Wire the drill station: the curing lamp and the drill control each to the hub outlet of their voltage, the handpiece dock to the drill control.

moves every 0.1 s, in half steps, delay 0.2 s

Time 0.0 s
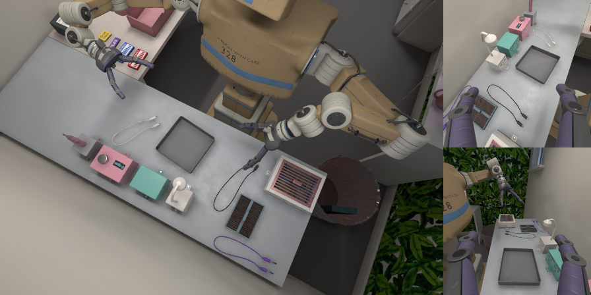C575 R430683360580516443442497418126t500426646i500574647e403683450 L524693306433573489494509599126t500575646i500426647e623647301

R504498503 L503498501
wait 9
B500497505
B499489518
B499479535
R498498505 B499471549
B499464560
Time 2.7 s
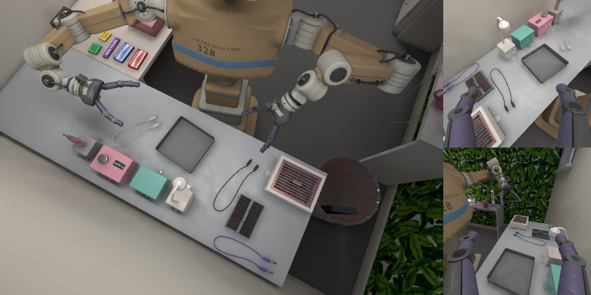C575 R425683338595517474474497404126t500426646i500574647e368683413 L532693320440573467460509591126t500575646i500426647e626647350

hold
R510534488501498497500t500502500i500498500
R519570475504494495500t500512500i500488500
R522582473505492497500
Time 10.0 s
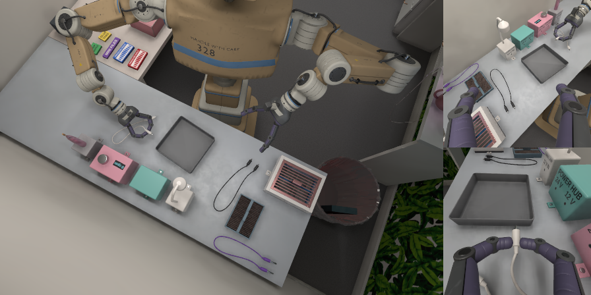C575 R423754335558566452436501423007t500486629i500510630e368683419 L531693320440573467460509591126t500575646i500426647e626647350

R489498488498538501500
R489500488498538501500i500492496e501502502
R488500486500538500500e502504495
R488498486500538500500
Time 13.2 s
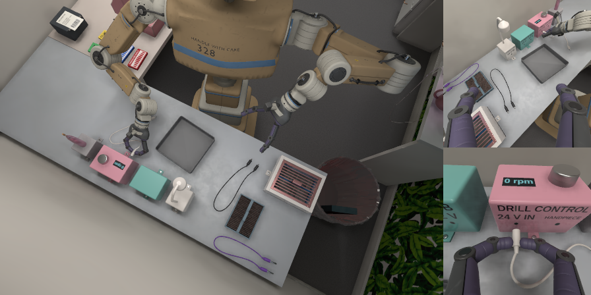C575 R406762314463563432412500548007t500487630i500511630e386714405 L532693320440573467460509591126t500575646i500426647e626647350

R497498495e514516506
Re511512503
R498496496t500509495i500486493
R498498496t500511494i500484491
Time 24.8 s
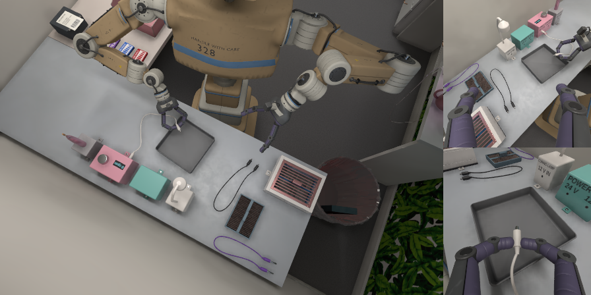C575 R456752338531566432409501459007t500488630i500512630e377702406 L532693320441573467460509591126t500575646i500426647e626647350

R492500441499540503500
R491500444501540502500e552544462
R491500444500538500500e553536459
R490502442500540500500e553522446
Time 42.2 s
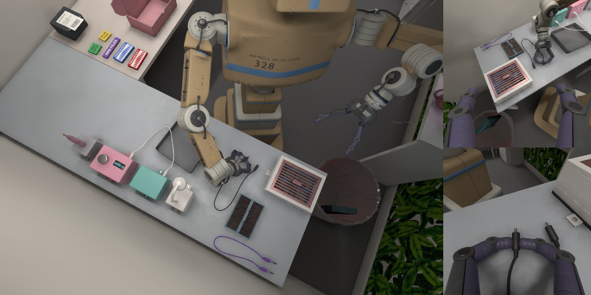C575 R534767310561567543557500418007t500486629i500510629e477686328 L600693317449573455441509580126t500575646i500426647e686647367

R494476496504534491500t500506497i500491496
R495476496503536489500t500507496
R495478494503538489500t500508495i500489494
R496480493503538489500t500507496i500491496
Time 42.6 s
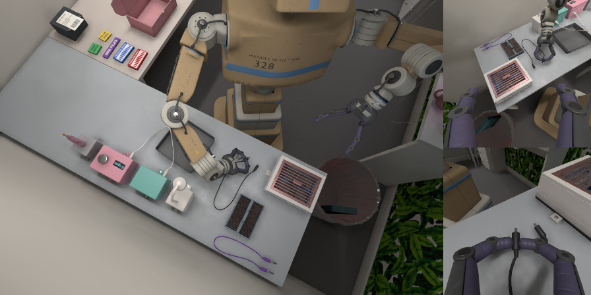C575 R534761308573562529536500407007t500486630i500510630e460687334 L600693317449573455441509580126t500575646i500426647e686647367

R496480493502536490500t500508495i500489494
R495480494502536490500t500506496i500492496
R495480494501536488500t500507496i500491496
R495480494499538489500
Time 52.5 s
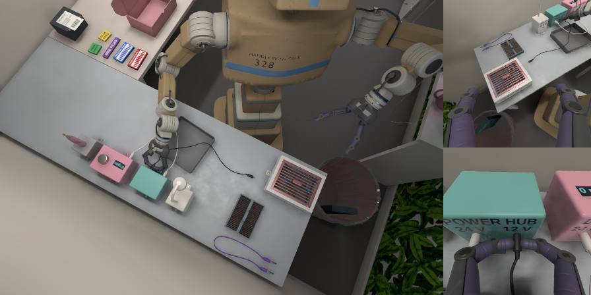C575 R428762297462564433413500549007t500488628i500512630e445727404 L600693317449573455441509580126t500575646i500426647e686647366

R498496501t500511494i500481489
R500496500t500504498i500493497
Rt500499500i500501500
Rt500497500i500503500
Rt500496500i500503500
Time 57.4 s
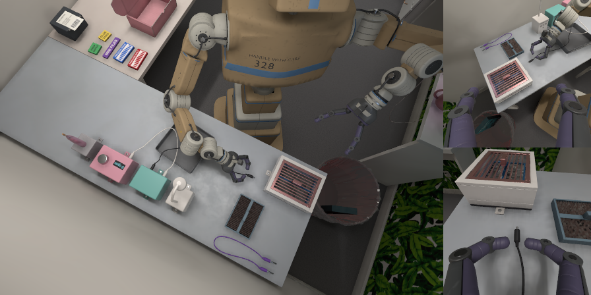C575 R534760293571564470460501408021t500481630i500519630e458723361 L600693317449573455441509580126t500575646i500426647e686647367

hold
R510512497t500505500i500496500
R521528494499498503500
R523536493t500502500i500499500
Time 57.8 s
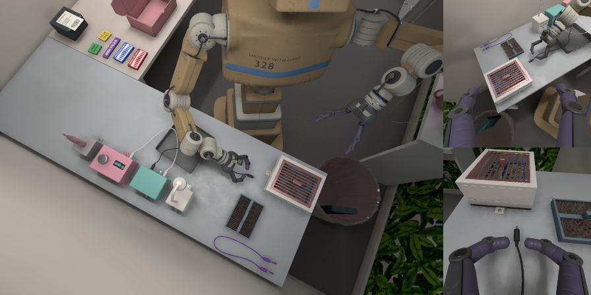C575 R534762293571564470460501408019t500482630i500518630e459723361 L600693317449573455441509580126t500575646i500426647e686647367

R520538494t500504498i500493497
R511528499t500500499i500498499
R503516501t500503498i500493497
R501508502t500500501i500499501
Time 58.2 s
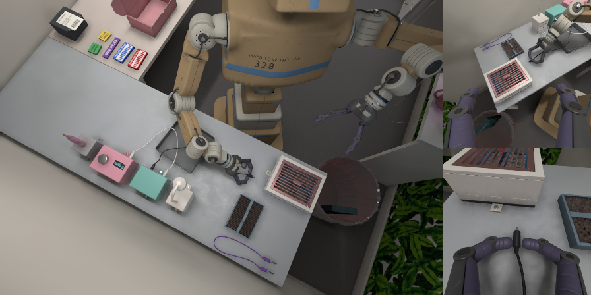C575 R538769291570565470461500408009t500487629i500513629e463724360 L600693317449573455441509580126t500575646i500426647e686647367

Rt500501500i500498500
R499500503
Rt500503499i500496499
Rt500507497i500489495
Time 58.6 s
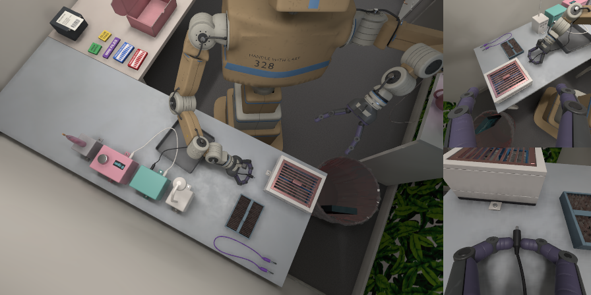C575 R538770291570564470461500408009t500487628i500512628e464725360 L600693317449573455441509580126t500575646i500426647e686647367

Rt500511494i500483490
Rt500512493i500482489
Ri500481489
Rt500512493
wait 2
R493478504500502500500
R486456503500506500500
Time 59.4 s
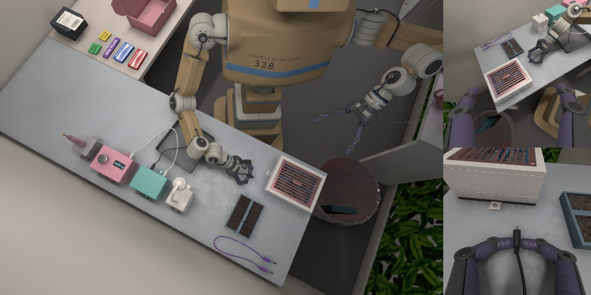C575 R538770291570564470461500408007t500487629i500511629e464725360 L600693317449573455441509580126t500575646i500426647e686647367

R480444501500518500500t500511493i500483489
R477446503500530500500t500507496i500488493
R471450504500536500500t500508496
R465458502500534500500t500509494i500486491
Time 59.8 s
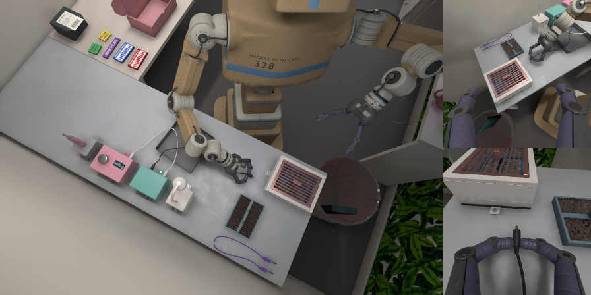C575 R535762291567565463452500412007t500487629i500511629e460725363 L600693317449573455441509580126t500575646i500426647e686647367

R458466501500534500500t500511494i500484490
R455474500500536500500t500512492i500482488
R450480503500538500500i500481487
R447486502500536500500t500514492i500480487
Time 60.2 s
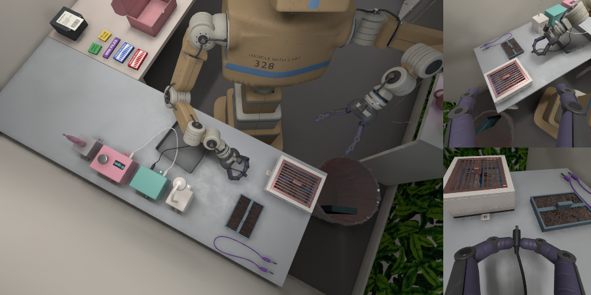C575 R527754290555565448431500428007t500487629i500511630e456727369 L600693317449573455441509580126t500575646i500426647e686647367

R447492502500536500500
R449496501500536500500
R449498501501536502500
R446498501501536502500
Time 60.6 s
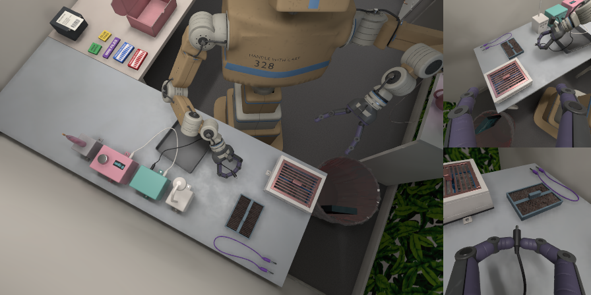C575 R515752290539565435414500449007t500488630i500512630e454728376 L600693317449573455441509580126t500575646i500426647e686647367

R447498502500536500500
R447500502498536501500
R447500502498536501500
R447500502501536502500e479492515
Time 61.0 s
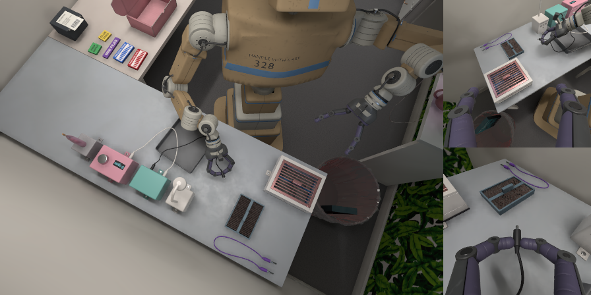C575 R504752290521566427404501473007t500488630i500512630e454730383 L600693317449573455441509580126t500575646i500426647e686647367

R449500501501536502500e459476494
R446500501500536500500
R447502502500536500500
R446504501500536500500
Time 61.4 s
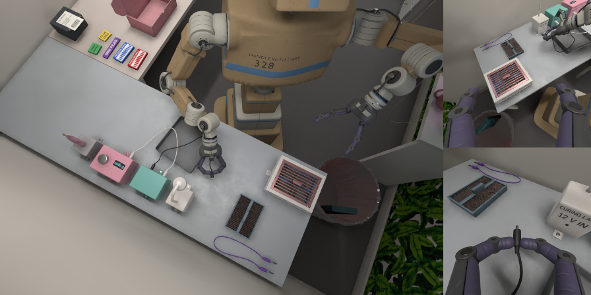C575 R492753290500566425400500499007t500488630i500512630e447727384 L600693317449573455441509580126t500575646i500426647e686647367

R444510495500538500500
R448514491500538500500
R454518485500538500500
R464524482500534500500
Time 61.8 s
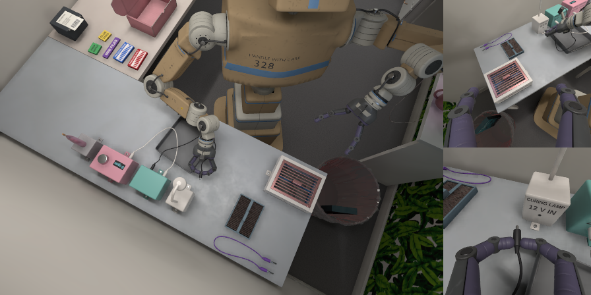C575 R480755289481566428403500526007t500488630i500512630e438714372 L600693317449573455441509580126t500575646i500426647e686647367

R474524480500522500500
R481522481500510500500
R491512491e521522505
Re513514503
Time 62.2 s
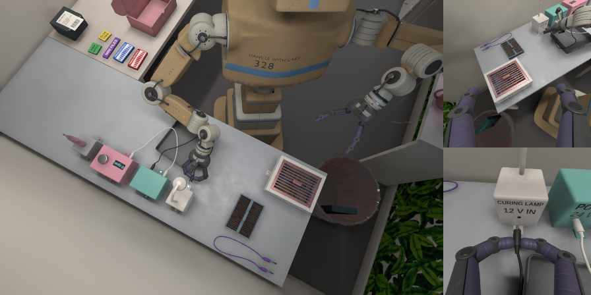C575 R472760285466566433411500545007t500488630i500512630e441714367 L600693317449573455441509580126t500575646i500426647e686647367

R501498502
hold
hold
hold
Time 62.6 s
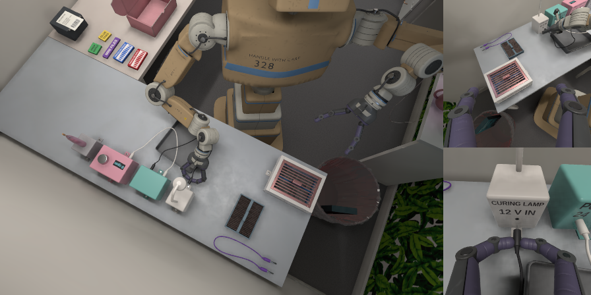C575 R471762284466566433411500546007t500488630i500512630e443716367 L600693317449573455441509580126t500575646i500426647e686647367

hold
hold
R502498504
hold
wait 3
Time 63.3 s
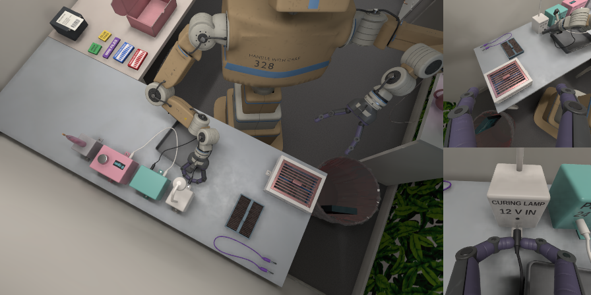C575 R471762284466566433411500546007t500488630i500512630e443716367 L600693317449573455441509580126t500575646i500426647e686647367

hold
R497496499500502500500t500514490i500477484
R495496494i500477483
R495496489t500515489
R495496489
R495498491
R495498491
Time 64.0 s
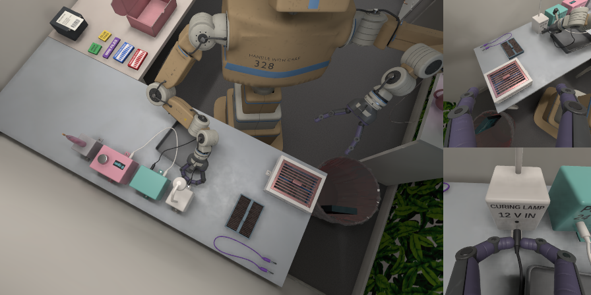C575 R470762282465567434411500546007t500488630i500512630e444718368 L600693317449573455441509580126t500575646i500426647e686647367

R497496495
R496496497
hold
R496496497
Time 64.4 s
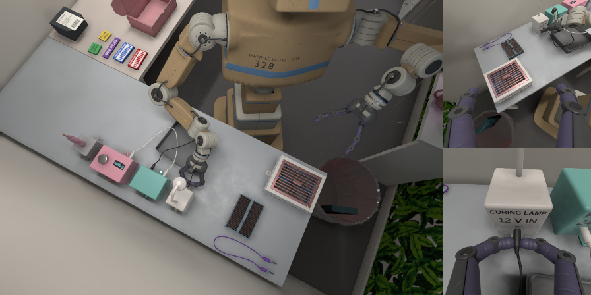C575 R470762280465567434411500546007t500488630i500512630e445719369 L600693317449573455441509580126t500575646i500426647e686647367

R498496496
R497498495
R495496494
R494496492
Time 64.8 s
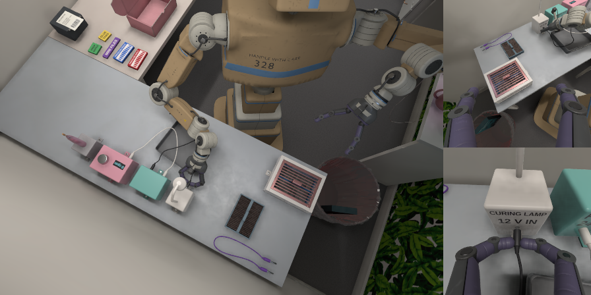C575 R469762280465567434411500546007t500488630i500512630e446719369 L600693317449573455441509580126t500575646i500426647e686647367

R494496492
R493496490
R493498490
R493498490
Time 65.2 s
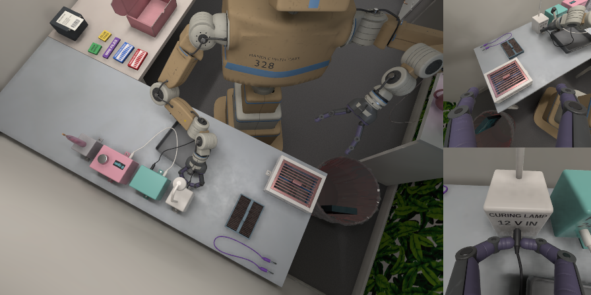C575 R469762279465567434411500546007t500488630i500512630e446720369 L600693317449573455441509580126t500575646i500426647e686647367

R493498490
R492498488
R491498487
R490498485t500514491i500477485
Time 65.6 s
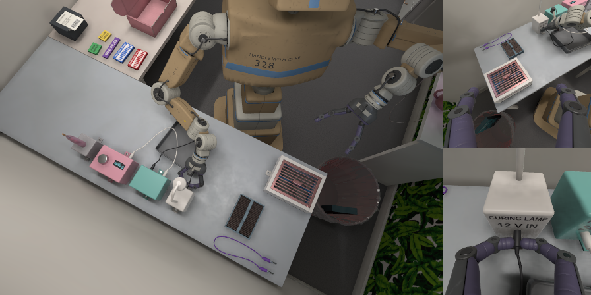C575 R469761278465567434411500546007t500488629i500512629e447721369 L600693317449573455441509580126t500575646i500426647e686647367

hold
hold
hold
R495498494
R497498499t500511494i500481490
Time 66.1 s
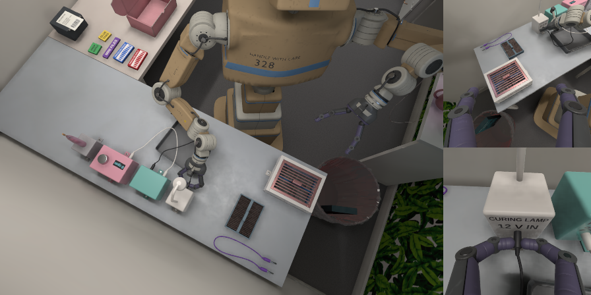C575 R469761278466567434411500546007t500489629i500513629e448721369 L600693317449573455441509580126t500575646i500426647e686647366

R498498501500502500500t500504498i500493497
Rt500499500i500501500
Rt500497500i500503500
Rt500497500
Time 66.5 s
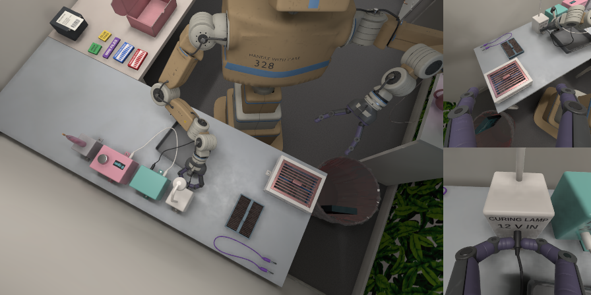C575 R469761278465567434412500547008t500488629i500513629e447720368 L600693317449573455441509580126t500575646i500426647e686647367

hold
R500494504t500496500i500503500
R508474507t500496501i500503501
R520450508498498501500t500496501i500503501
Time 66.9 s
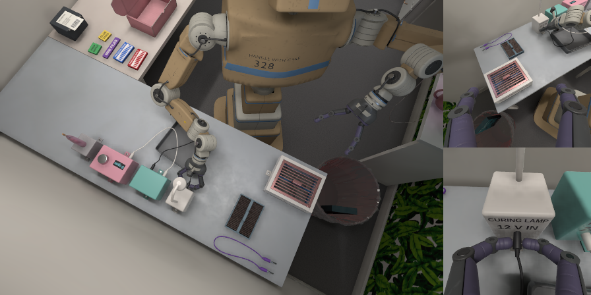C575 R468761278465567434412500547014t500485629i500516630e447720368 L600693317449573455441509580126t500575646i500426647e686647367

R541438501496490502500
R560434494495480503500
R575442488494474501500
R580454486492472502500
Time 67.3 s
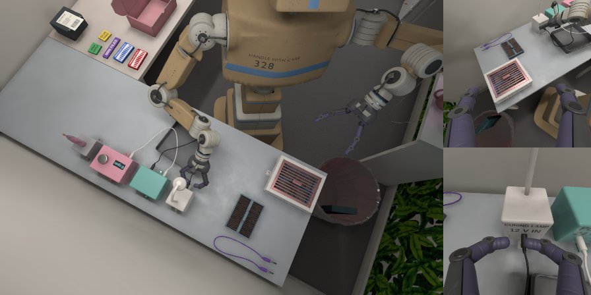C575 R476750278469565430408500540021t500481630i500518630e445716364 L600693317449573455441509580126t500575646i500426647e686647367

R568466488492476502500
R546478492496484500500
R523488497497492499500
hold
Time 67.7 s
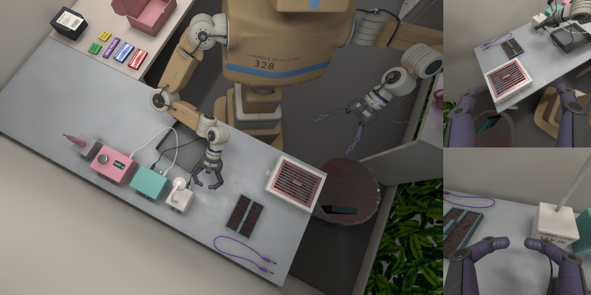C575 R491743275481561423403500525021t500481630i500518630e449716359 L600693317449573455441509580126t500575646i500426647e686647367

hold
R499498503500500500500
hold
B502500507
B505500520
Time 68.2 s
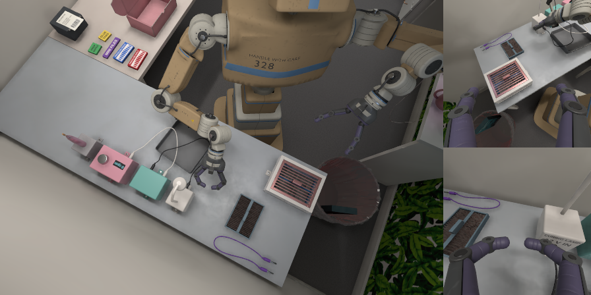C575 R492742274482561423403500523021t500481630i500518630e449716359 L600693317449573455441509580126t500575646i500426647e686647367

B509500534
B512500546
B515500556
B517501565
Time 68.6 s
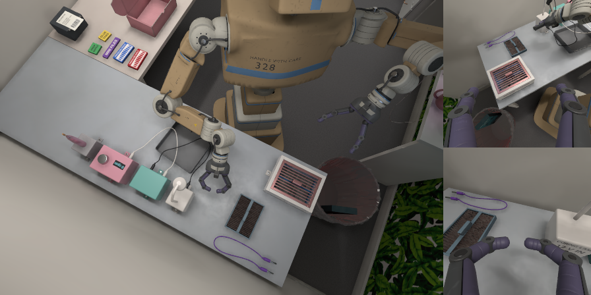C575 R501742267487561421401500516021t500481630i500518630e454716346 L607693318453573451436509576126t500575646i500426647e689647375

B519501573
B519501575
B519501576
B518501572
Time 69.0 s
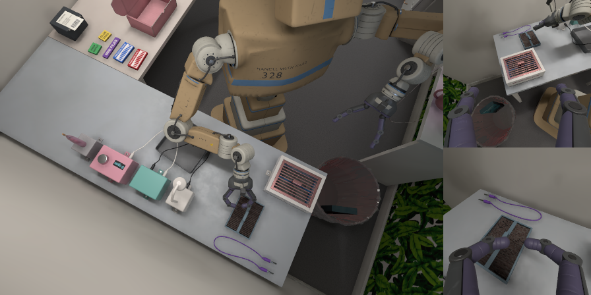C575 R531742252503561421400500497021t500481630i500518630e470716319 L624693322463573443422509562126t500575646i500426647e694647396

B517501565
B515501557
B512500547
R499498503 B509500534
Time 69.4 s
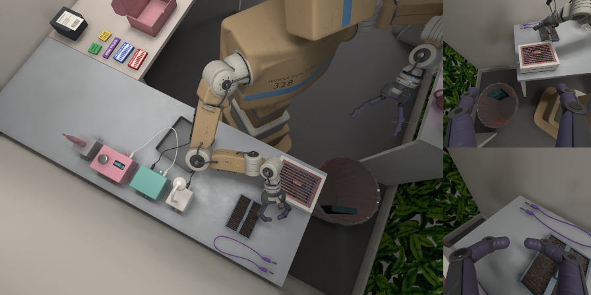C575 R565742242519561423403500476021t500481630i500518630e491716296 L642693330476573436411509544126t500575646i500426647e695647416

B506500521
hold
hold
hold
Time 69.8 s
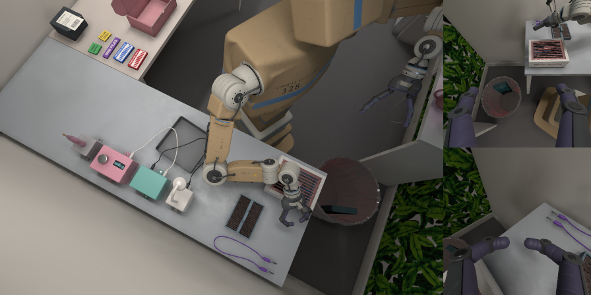C575 R581742240526561425406500467021t500481630i500518630e499715289 L649693335481573434407509536126t500575646i500426647e694647423

hold
hold
R491500482503494501500
R482502460505488502500
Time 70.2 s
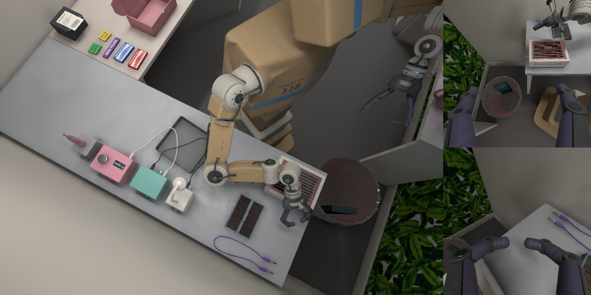C575 R580742240526561425405500467021t500481630i500518630e499716289 L649693335481573434407509536126t500575646i500426647e694647423

R468508451505486502500
R462510448505484504500
R459512447505484504500e579534565
R457514443507482505500e583508527
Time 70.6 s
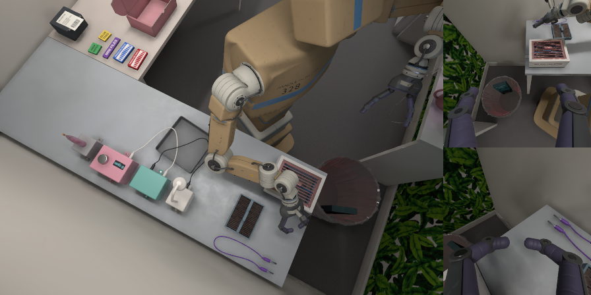C575 R576744232532564430409501459021t500481630i500518630e508733310 L649693335481573434407509536126t500575646i500426647e694647423

R447518431510476506500e586480479
R435524426510468506500e567460443
R431524436504464503500
R432524452499464498500
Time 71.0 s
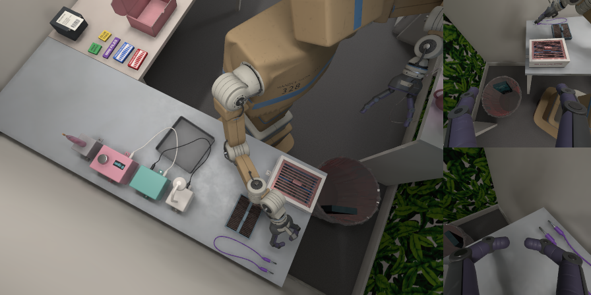C575 R567748218540570440417500445021t500481630i500518630e525730309 L649693335481573434407509536126t500575646i500426647e694647423

R430530464495462496500
R437536474495466496500
R457538486497476495500
R478532496499488498500
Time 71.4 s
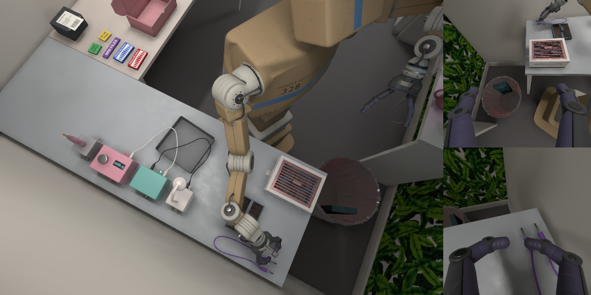C575 R553755209556568452435500424021t500481630i500518630e517722295 L649693335481573434407509536126t500575646i500426647e694647423

R492518502500496500500
hold
hold
hold
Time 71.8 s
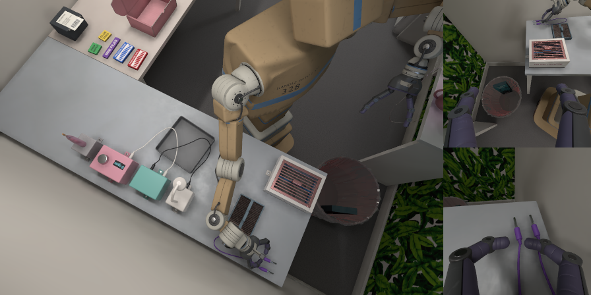C575 R549761207561567457442500419021t500481630i500518630e513720293 L649693335482573434407509536126t500575646i500426647e694647423

R499496503
hold
R501494502
hold
R502496504
hold
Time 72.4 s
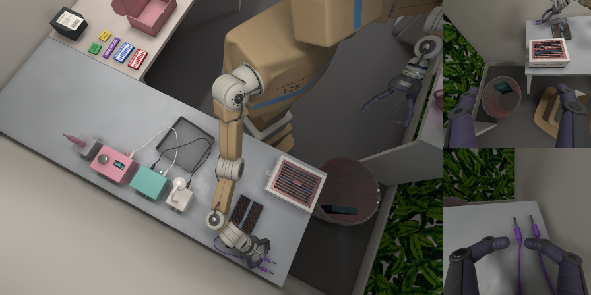C575 R550760207560567457442500419021t500481630i500518630e513720293 L649693335481573434407509536126t500575646i500426647e694647423

hold
R512510492
R522526482
R519530484498500501500
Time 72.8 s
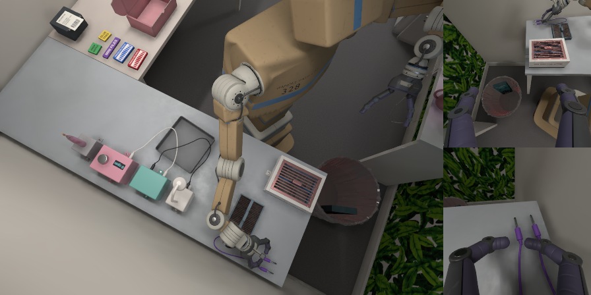C575 R551762206561567457442500419021t500481630i500518630e513720293 L649693335482573434407509536126t500575646i500426647e694647423

R510526493
R507516505
R509506513
R509504518
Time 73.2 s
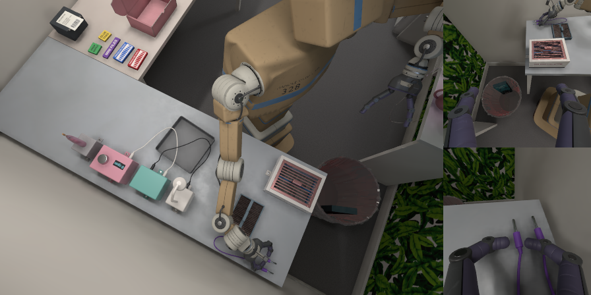C575 R554768204560567457442500419021t500481630i500518630e513720292 L649693335481573434407509536126t500575646i500426647e694647423

R508506516
R506508512
R505508509
hold
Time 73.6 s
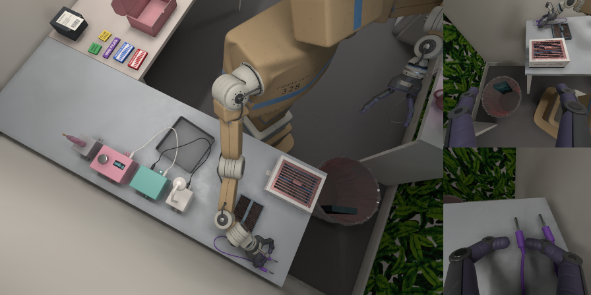C575 R556770207560567457442500419021t500481630i500519630e514722295 L649693335481573434407509536126t500575646i500426647e694647423

R500500504
Rt500505500i500495500
hold
hold
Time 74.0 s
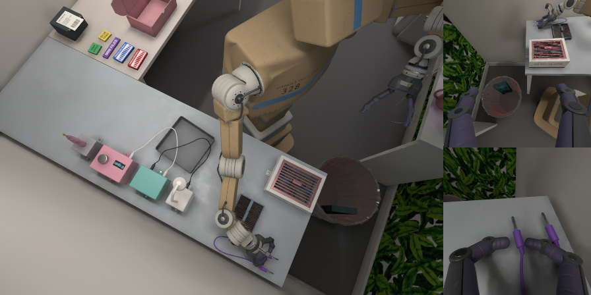C575 R556770207560567456442499419019t500482629i500518630e515722295 L649693335481573434407509536126t500575646i500426647e694647423

Rt500503501i500495501
hold
Rt500500499i500497498
Rt500505496i500490493
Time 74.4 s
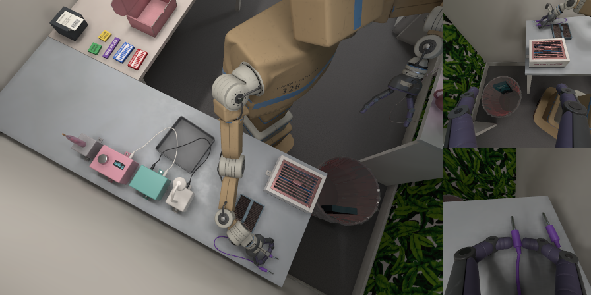C575 R556770207560567456442499419010t500486630i500513631e515722295 L649693335481573434407509536126t500575646i500426647e694647423

Rt500510493i500483488
Rt500511493i500482489
R498498501t500513493i500482490
hold
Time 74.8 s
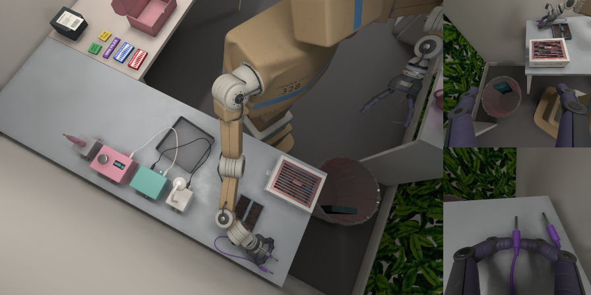C575 R556770207560567457442500419008t500487629i500511628e515722295 L649693335481573434407509536126t500575646i500426647e694647423

hold
Rt500513492
R498494501
R499474503
R503446505499504498500t500511493i500483491
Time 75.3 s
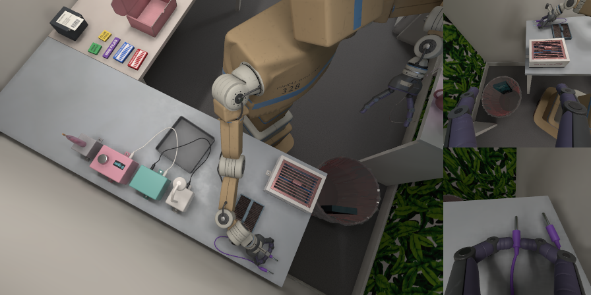C575 R556770207560567457442500419007t500487629i500511629e515722295 L649693335481573434407509536126t500575646i500426647e694647423

R504416507495516496500t500508495i500489494
R505400509495526494500i500488494
R505392509494530492500t500510493i500486492
R505390506494532492500t500511493i500484491
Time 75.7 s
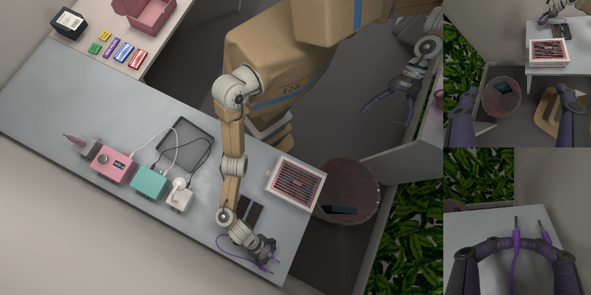C575 R557758208558565451436499424007t500487630i500511630e521725299 L649693335482573434407509536126t500575646i500426647e694647423

R505390504492532493500t500512491i500483489
R505392506493532495500t500513491i500482489
R505390506493532495500t500514490i500480488
R505390504490532494500
